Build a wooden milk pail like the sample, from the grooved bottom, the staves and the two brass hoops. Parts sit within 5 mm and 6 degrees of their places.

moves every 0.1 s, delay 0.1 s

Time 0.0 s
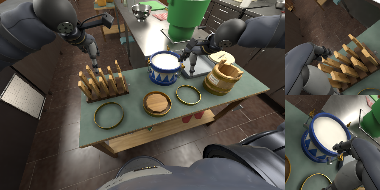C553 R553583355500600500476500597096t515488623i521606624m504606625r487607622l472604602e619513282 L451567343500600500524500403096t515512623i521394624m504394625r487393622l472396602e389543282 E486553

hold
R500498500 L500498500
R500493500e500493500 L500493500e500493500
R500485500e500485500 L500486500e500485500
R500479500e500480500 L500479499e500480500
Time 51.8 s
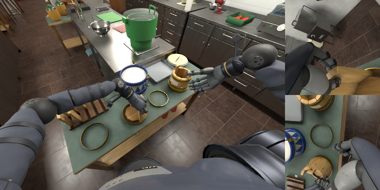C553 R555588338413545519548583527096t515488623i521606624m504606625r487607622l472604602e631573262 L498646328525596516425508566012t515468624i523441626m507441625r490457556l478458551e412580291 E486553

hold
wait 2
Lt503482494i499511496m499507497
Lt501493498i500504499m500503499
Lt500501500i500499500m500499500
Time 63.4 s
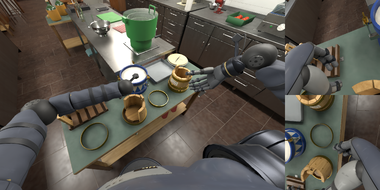C553 R555587338413544519548583527096t515488623i521606624m504606625r487607622l472604602e631573262 L453635348496599510586509450028t515475624i524432625m506432626r490460564l478461557e405581288 E486553

L436494490505477497500r500500501e463499475
L436494490505478497500l501500501e466498475
L436493491505478497500e469498474
L436493492505477497500e472497474
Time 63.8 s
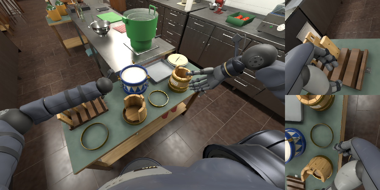C553 R555588338413544519548583527096t515488623i521606624m504606625r487607622l472604602e631573262 L425632344496598517598507482028t515475624i524432625m506432626r490460566l479461559e390580276 E486553

L435494491505477497500e475494476
L436494491505477498500e476493475
L436493491506477498500e480493478
L436494491506477497500e482493478
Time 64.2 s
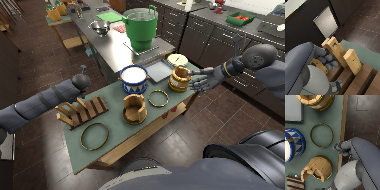C553 R555588338413545519548583527096t515488623i521606624m504606625r487607622l472604602e632573262 L397629340494597523599502517028t515475624i524432625m506432626r490460566l479461559e380578266 E486553

L437494492505478497500e485493481
L441496492505479497500e489494486
L447500493505481498500
L462515494503487498500
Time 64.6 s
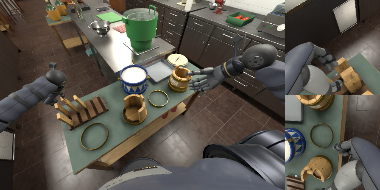C553 R555588338413545519548583527096t515488623i521606624m504606625r487607622l472604602e632573262 L370627337490595528588495548028t515475624i524432625m506432626r490460566l479461559e375575259 E486553

L478531497502492499500
L491537499
L498536500
L501528500
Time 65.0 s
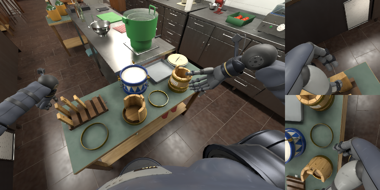C553 R555588338413545519548583527096t515488623i521606624m504606625r487607622l472604602e632573262 L362640336488595530582493556028t515475624i524432625m506432626r490460566l479461559e377581258 E486553

L501519500
L501510500
hold
hold
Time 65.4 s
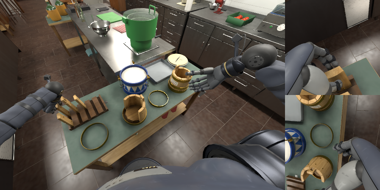C553 R555588338413545519548583527096t515488623i521606624m504606625r487607622l472604602e631573262 L362647336488595530582493556028t515475624i524432625m506432626r490460566l479461559e378583259 E486553

hold
Lt500495500i500505500m500506500
hold
Lt500495500i500505500m500506500
Lt500496500i500505500m500506500
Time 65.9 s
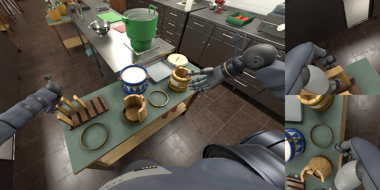C553 R555588338413545519548583527096t515488623i521606624m504606625r487607622l472604602e631573262 L362647336488595530582493556018t515470624i524437625m506438626r490460566l479461559e378583259 E486553

Lt500496500i500505500m500506500
Lt499500500i500505500m500501499
Lt500494498i499502499m500503498
Lt501485495i498505497m499507496r500500498l500500498
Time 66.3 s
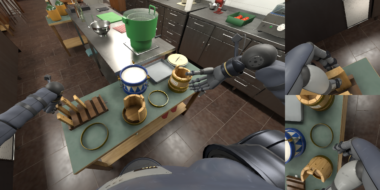C553 R555588338413545519548583527096t515488623i521606624m504606625r487607622l472604602e631573262 L362647336488595530582493556015t515471625i524441626m507440626r490460566l479461559e378583259 E486553

Lt502477492i498508497m499511496r500500497
Lt503477492i498510497m499512495l501500497
L500495500t502478492i498510497r500500497
L500488500r500500497l501499498e496492500
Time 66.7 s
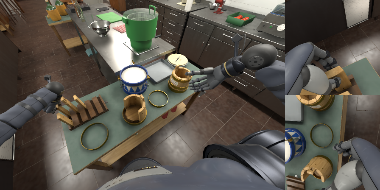C553 R555588338413545519548583527096t515488623i521606624m504606625r487607622l472604602e631573262 L362646336488595530583493556013t515468624i523440625m506441625r490460563l479461556e378583259 E486553

L500474500l500500498
L500458500i499510496r500500497l500500498
L500445500
L500438500r500499497l500499498
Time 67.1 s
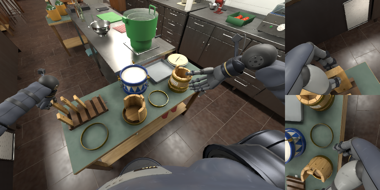C553 R555588338413545519548583527096t515488623i521606624m504606625r487607622l472604602e632573262 L362630336488595530583493556013t515468624i523440625m506441626r490460560l479461554e375576258 E486553

L500435500e492473501
L501435500
L508440499499505500500r499499498l500499498
L519449498500513500500
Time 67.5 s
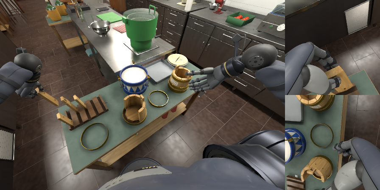C553 R555588338413545519548583527096t515488623i521606624m504606625r487607622l472604602e632573262 L363603336489595530584493554013t515468624i524440625m506441626r490459557l479459552e372566258 E486553

L532466496500521500500e492480491
L546487495500530500500r500498499e491485486
L555505494500536500500e492495484
L558517494499538500500
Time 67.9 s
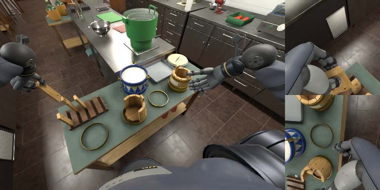C553 R555588338413545519548583527096t515488623i521606624m504606625r487607622l472604602e631573262 L382595334501595532599494515013t515468624i524440625m506441626r490457556l478459551e368561253 E486553

L558523494499539499500
L558525495500539499500
L558525495500538499500
L559524495500538499500
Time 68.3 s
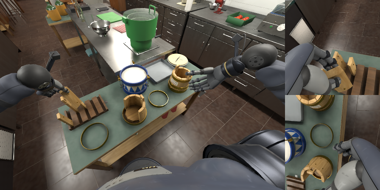C553 R555587338413545519548583527096t515488623i521606624m504606625r487607622l472604602e632573262 L408605331518595525591493459013t515468624i524440625m506441626r490457556l478459551e368565249 E486553

L559523495500539500500
L559524496500539500500
L559524497500539499500
L560524496500539499500
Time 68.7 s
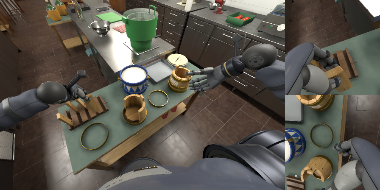C553 R555587338413545519548583527096t515488623i521606624m504606625r487607622l472604602e631573262 L434615329529595511554493416013t515468624i524440625m506441626r490457556l478459551e370570252 E486553

L560524496500538499500e511511518
L560524496500538499500e515510523
L560523497500538499500e518510527
L559524497500538500500e523511531
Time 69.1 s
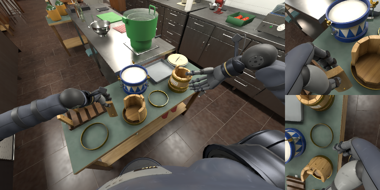C553 R555588338413545519548583527096t515488623i521606624m504606625r487607622l472604602e631573262 L460626326531595493499492400012t515468624i524440625m506441626r490457556l478459551e376575261 E486553

L552523498500533500500e524510530
L542523499500526499500e522508525
L527522499500517499500
L511520500501508500500
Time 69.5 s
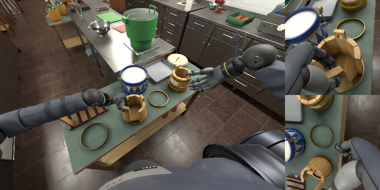C553 R555588338413545519548583527096t515488623i521606624m504606625r487607622l472604602e631573262 L478635324526595481460492408012t515468624i524440625m506441626r490457556l478459551e385579272 E486553

L502515500
hold
hold
L500500500
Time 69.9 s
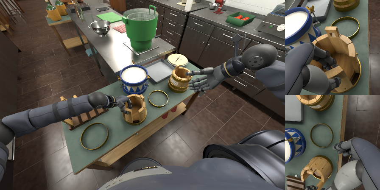C553 R555588338413545519548583527096t515488623i521606624m504606625r487607622l472604602e632573262 L479639325525595481459493409012t515468624i524440625m506441626r490457556l478459551e386581272 E486553

hold
L499501499501500499500
L499502498503501499500
L499504498503502499500
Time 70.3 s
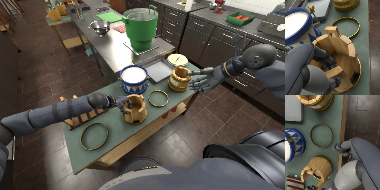C553 R555588338413545519548583527096t515488623i521606624m504606625r487607622l472604602e631573262 L478640324526595483458495409012t515468624i524440625m506441626r490457556l478459551e386582271 E486553

L500505499
L500506500
L501506500
L500505500
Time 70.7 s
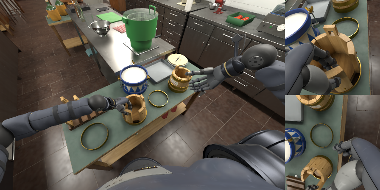C553 R555588338413545519548583527096t515488623i521606624m504606625r487607622l472604602e631573262 L478642324526595484457496410012t515468624i524440625m506441626r490457556l478459551e386583270 E486553

L500505501499500501500
L500506501
L500506500
L500505500
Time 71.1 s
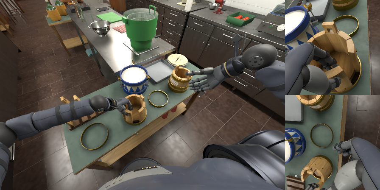C553 R555588338413545519548583527096t515488623i521606624m504606625r487607622l472604602e631573262 L478645324525595483457495410012t515468624i524440625m506441626r490457556l478459551e387584270 E486553

L500505500
L500505500499500500500
hold
L499504500
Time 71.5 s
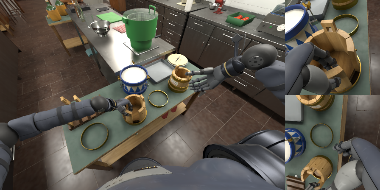C553 R555588338413545519548583527096t515488623i521606624m504606625r487607622l472604602e631573262 L479646325526595482457495410012t515468624i524440625m506441625r490457556l478459551e387585271 E486553

hold
hold
L499500500t500479492l500499500
hold
hold
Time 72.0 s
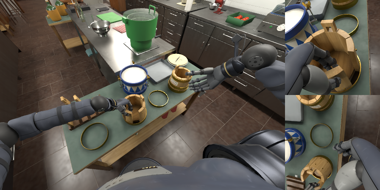C553 R555588338413545519548583527096t515488623i521606624m504606625r487607622l472604602e631573262 L478646325525595482457494410012t515468624i524440625m506441625r490457556l478458551e387584271 E486553

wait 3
Lt500488496i499505498m500506497
Lt500499500i500501500m500501500
L500500499t500501500i500499500m500499500
Lt500502500i500497500m500497500
Lt500503500i500496500m500496500
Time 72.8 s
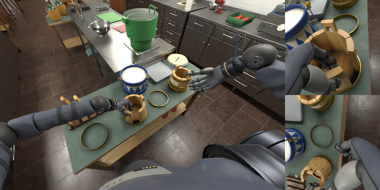C553 R555588338413545519548583527096t515488623i521606624m504606625r487607622l472604602e631573262 L478646324525595482457494410017t515470624i524439625m506439626r490457556l478458551e387584271 E486553

Lt500505500i500494500m500492500r500501502l500501501
Lt500504500m500494500r500502504l500502504
L500500500t500502500r500503505l501502506
Li500498500r500501506l501501503
